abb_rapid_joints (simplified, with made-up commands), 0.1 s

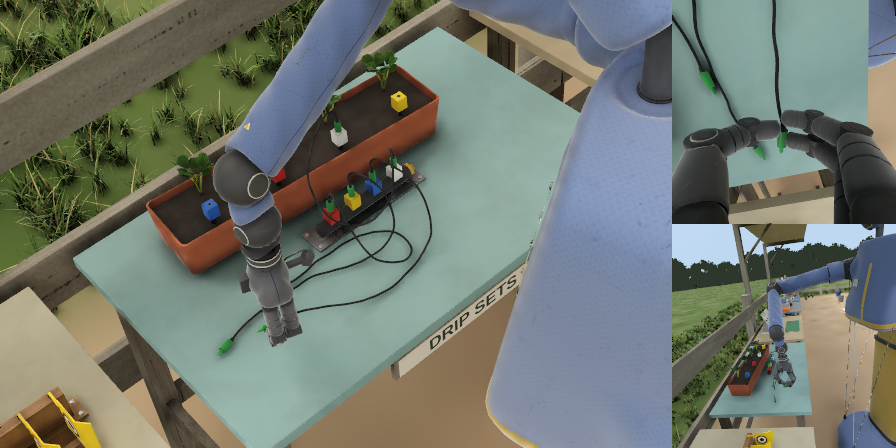R joints 83 17 -119 98 -59 -11 23, 670 1 66, 1 2 -100, -83 56 1, 2, tips 0 -15 159, 15 6 160, -15 13 161. Torso joints 916. Base. Camera -218 844 1622, 44 -52 -73, -82 -56 -10
MoveAbsJ [83.2,17.3,-118.6,97.5,-59.2,-10.7,22.9], v10, fine, tool0;
g_MoveTo 2.2;
Set_thumb [0.0,-15.4,158.6];
Set_index [15.2,5.6,160.2];
Set_middle [-15.2,13.0,160.7];
Set_torso [916.1];
Set_base [0.0,0.0,0.0];

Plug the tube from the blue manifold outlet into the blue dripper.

MoveAbsJ [82.6,19.5,-115.0,96.7,-62.3,-10.8,41.6], v200, fine, tool0;
g_MoveTo 0.0;
Set_thumb [0.0,-8.4,155.6];
Set_index [15.2,-0.4,157.2];
Set_middle [-15.2,6.0,157.6];
